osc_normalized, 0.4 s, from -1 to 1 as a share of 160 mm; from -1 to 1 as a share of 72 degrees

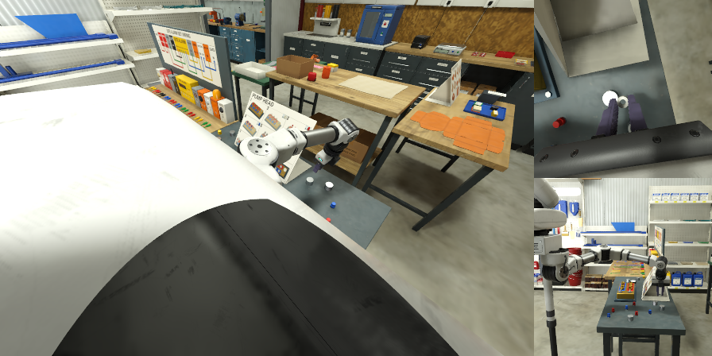R 775 343 81, 1 29 -96, 100 0 1, 18. Base. Head 48 46. Camera 224 60 611, 47 52 -72, 75 -67 0

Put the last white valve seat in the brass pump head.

[-0.543, 0.109, 0.079, 0.000, 0.000, 0.000, 0.76, 0.000, 0.000, 0.000, 0.000, 0.000]
